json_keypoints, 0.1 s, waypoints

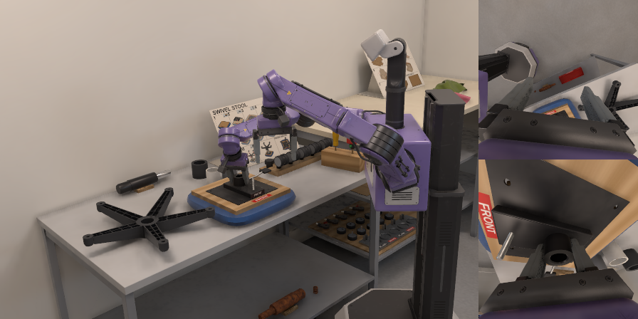R 611 -105 802, -9 -36 -93, 97 -23 0, 49. L 441 344 1057, 0 0 -100, 98 17 0, 94. Base. Camera 353 1843 1600, 12 -93 -34, -99 -11 -6
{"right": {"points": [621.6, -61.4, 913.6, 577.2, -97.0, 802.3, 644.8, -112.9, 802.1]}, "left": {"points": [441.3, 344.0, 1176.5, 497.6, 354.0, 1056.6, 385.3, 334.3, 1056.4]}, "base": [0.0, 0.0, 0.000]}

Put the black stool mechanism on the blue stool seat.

{"right": {"points": [619.7, -62.5, 912.9, 566.0, -95.6, 801.7, 652.1, -116.1, 801.4]}, "left": {"points": [439.6, 343.0, 1177.4, 496.1, 353.1, 1057.6, 383.8, 333.4, 1057.2]}, "base": [0.0, 0.0, -0.001]}
